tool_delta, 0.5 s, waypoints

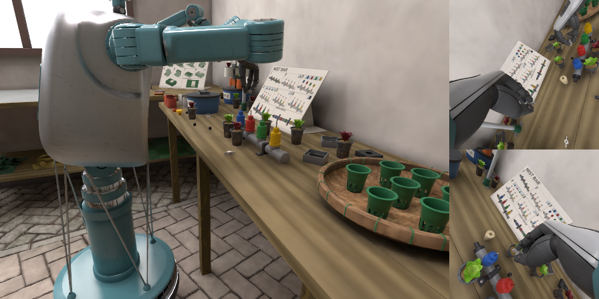R 89 127 1018, 0 100 1, 73 0 68, 4, tips 16 35 125, 24 54 126, 7 55 125. L -34 25 1298, 0 100 -1, -98 0 18, 5, tips 15 -36 125, 24 -53 125, 6 -58 125. Base. Camera 1078, 0 34 94, 100 -1 0

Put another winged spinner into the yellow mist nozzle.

R501500500500500500496t502509498i498494498m500497498 L500501500500500500495t500494498i500501499m499504498 B467366539
